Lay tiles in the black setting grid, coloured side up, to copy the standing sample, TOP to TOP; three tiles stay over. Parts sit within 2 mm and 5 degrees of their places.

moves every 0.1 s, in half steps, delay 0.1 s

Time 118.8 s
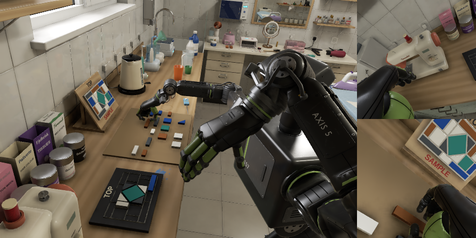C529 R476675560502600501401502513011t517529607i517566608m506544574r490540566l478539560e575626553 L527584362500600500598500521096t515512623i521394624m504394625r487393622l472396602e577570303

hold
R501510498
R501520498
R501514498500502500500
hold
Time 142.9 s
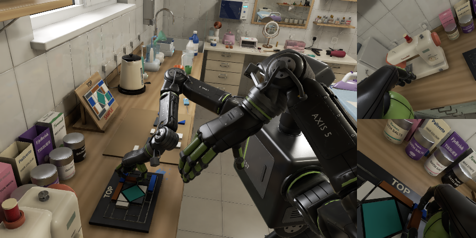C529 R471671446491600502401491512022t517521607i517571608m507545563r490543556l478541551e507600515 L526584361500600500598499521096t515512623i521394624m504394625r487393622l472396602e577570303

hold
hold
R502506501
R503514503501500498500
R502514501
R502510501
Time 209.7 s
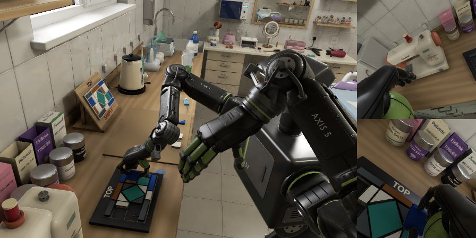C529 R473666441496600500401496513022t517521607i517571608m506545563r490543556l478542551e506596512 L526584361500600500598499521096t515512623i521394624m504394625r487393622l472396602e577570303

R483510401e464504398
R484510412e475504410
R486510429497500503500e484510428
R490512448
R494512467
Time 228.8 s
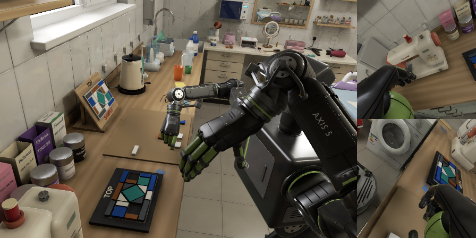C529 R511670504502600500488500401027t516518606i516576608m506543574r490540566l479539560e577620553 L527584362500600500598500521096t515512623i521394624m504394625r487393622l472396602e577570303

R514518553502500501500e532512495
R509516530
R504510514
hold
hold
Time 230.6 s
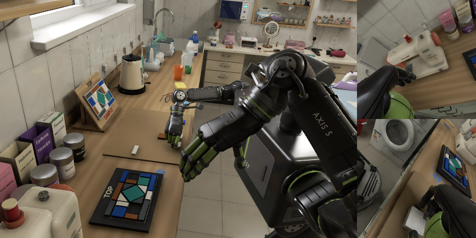C529 R514677514502600501488501401027t516518606i516576608m506543574r490540566l479539560e584622552 L527584362500600500598500521096t515512623i521394624m504394625r487393622l472396602e577570303

R501498498
Rt501505500i501495500
hold
Ri501495500
Rt500498500i500499500
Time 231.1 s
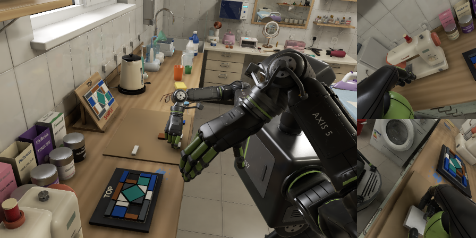C529 R514677514502600501488501401022t516521607i517572608m506543574r490540566l479539560e584622552 L527584362500600500598500521096t515512623i521394624m504394625r487393622l472396602e577570303

Rt500500499i500497499m500500499r500500499l500500499
Rt500502499m500500497r500500497l500500498
Ri500496499l500500497
Rt500504499i500496499m500500497r500500497
Rt500504499i501494499m500500497r500501498l501501498
Rt500505499i501494498m500500497r500501498l501501498
Rt500506499i501493498m500500497r500501498l500501498
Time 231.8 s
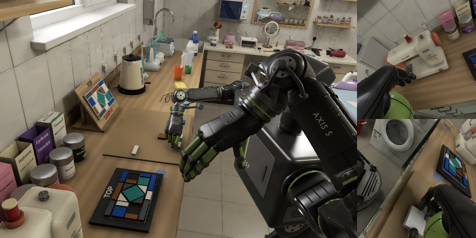C529 R514677514502600501488501401021t516521606i517571608m506544569r490541562l479540556e584622552 L527584362500600500598500521096t515512623i521394624m504394625r487393622l472396602e577570303

hold
Rt500507498i501492497m500500497r500501497l500500498
R500498497
R496488492501502498500t501508498i502491497m500501498r500501497l500501498
R493478484500506500500
R487470466500514500500t501509497m500501498l500501498
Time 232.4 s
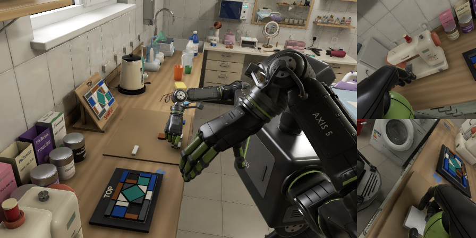C529 R513676514502600501487501401021t516521607i517571608m506544565r490542558l478541553e584622552 L527584362500600500598500521096t515512623i521394624m504394625r487393622l472396602e577570303

R479468447500524500500
R469470424497532500500
R465472407497540500500i501491496m500500499r499501499e462494502
R462478397497546500500e449490502
R461482393497548500500e432482501
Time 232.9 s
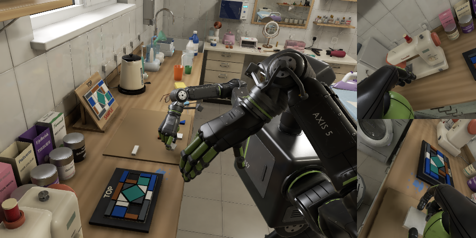C529 R506669497502600500463501407022t517521607i518571608m506545563r490543557l478542551e578620553 L527584362500600500598500521096t515512623i521394624m504394625r487393622l472396602e577570303

R464486396497546500500
R467488401499544502500
R470492404499544502500
R470494404499544502500
R469496402499544502500
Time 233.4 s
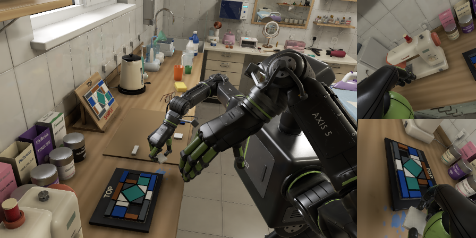C529 R496666470501600499427500432022t517521607i517571608m506545563r489543556l478542551e554614551 L527584362500600500598500521096t515512623i521394624m504394625r487393622l472396602e577570303

R467498395499548502500
R466500390499550502500e343468383
R466502390499552502500e356472360
R466504393500552503500
R471508396502550501500
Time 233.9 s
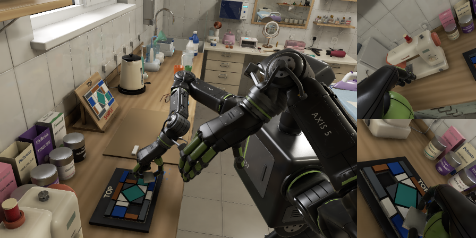C529 R485666441498600498404498471022t517521607i517571608m506545563r489543556l478542551e513606525 L526584361500600500598500521096t515512623i521394624m504394625r487393622l472396602e577569303

R477510404502544501500
R482512421500536503500e457506375
R487514440499528502500
R493516464500518500500
R497512482500510500500
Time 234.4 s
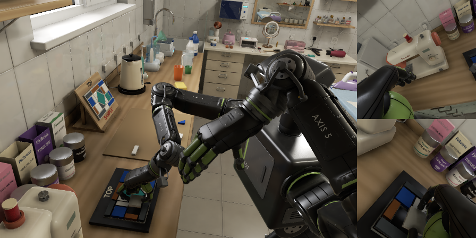C529 R479669417496600500400496509022t517521607i517571608m506545563r489543556l478542551e496607490 L526584361500600500598499521096t515512623i521394624m504394625r487393622l472396602e577570303

hold
hold
hold
R502498501
hold
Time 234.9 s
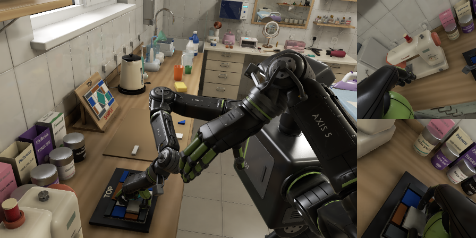C529 R478671414496600500401496513022t517521607i517571608m506545563r489543556l478542551e495609486 L526584361500600500598499521096t515512623i521394624m504394625r487393622l472396602e577570303

hold
R502498504
R503498505
hold
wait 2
R502504504487498503500
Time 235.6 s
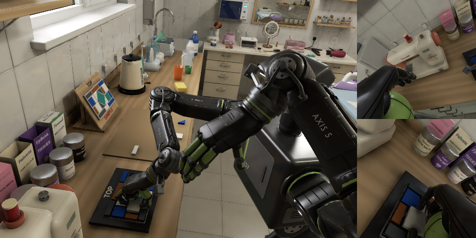C529 R478671415496600500401496513022t517521607i517571608m506545563r489543556l478542551e495609486 L526584361500600500598499521096t515512623i521394624m504394625r487393622l472396602e577570303

R501510506478498505500
R502514507483498505500
R503512503
hold
hold
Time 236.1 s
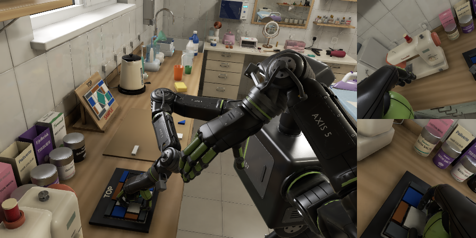C529 R478674415493599489401495512022t517521607i517571608m506545563r489543556l478542551e496613492 L526584361500600500598499521096t515512623i521394624m504394625r487393622l472396602e577570303

R502500501
hold
Rt500507498i501493498
Rt500502499i500497499
Rt500499500i500501500
Rt499496500i499503500
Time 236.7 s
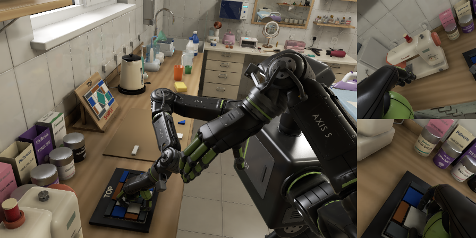C529 R478674415494599489401495512022t517521607i517571608m506545563r489543556l478542551e496613492 L526584361500600500598499521096t515512623i521394624m504394625r487393622l472396602e577570303

Ri500503500
hold
hold
hold
R502490501t499497501i500502500
R499478507
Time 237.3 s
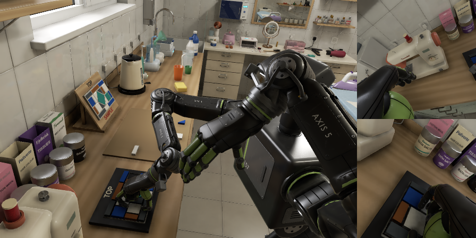C529 R478674415494599490401495512026t516518607i517574608m506545563r489543556l478542551e496613492 L526584361500600500598499521096t515512623i521394624m504394625r487393622l472396602e577570303

R495472532t500499500m500499503r500499502l500499502
R491474562500500500500t500501499i499501499m500499506r500498504l500499503e519478565
R488478591501500498500r500498507l501498506e532478593
R490484610m500500506l501499504e548488609
R494490621504500498500m500500506l500500503e563494619
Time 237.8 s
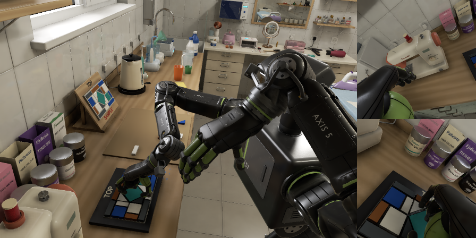C529 R476669427494599490401496512028t516517607i516576607m506544568r490541560l478540554e501608505 L526584361500600500598499521096t515512623i521394624m504394625r487393622l472396602e577569303

R500492627r500500502l500500502e579500616
R509492626504500498500r500500502e593504614
R514494625m500500501e606506604
R521498623503500497500r500500501l501500501
R527498622504502498500r500499501
